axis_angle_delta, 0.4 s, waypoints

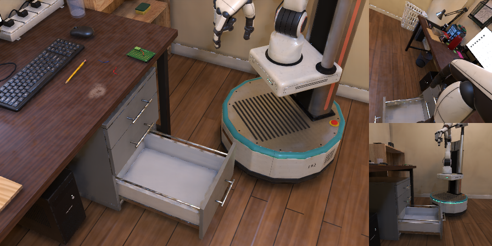R 473 258 960, 1 1 -100, 99 12 1, 64, tips 21 6 177, 21 122 178, 9 62 106, -14 57 94, -30 56 85. Camera 1042 1329 1722, -25 -68 -69, -94 35 -1

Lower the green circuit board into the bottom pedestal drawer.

position: 5.1 -8.0 -2.6; rotation: 0.11 -0.28 0.95 7.2; gripper: 3.8; thumb: 0.1 1.7 -0.6; index: 0.2 -2.1 -2.1; middle: 0.0 0.0 0.1; ring: 0.0 0.0 0.0; little: 0.0 0.0 0.0
